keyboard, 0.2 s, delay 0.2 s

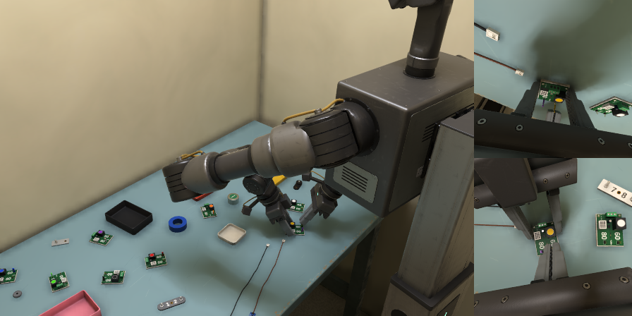R 216 918 1076, -50 87 3, 5 0 100, 2. L 170 938 1067, 50 87 -3, 5 0 100, 44. Base. Camera 954, 0 54 84, 100 -1 0

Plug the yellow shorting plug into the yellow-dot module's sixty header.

R> a1 f3 x2 L> x10
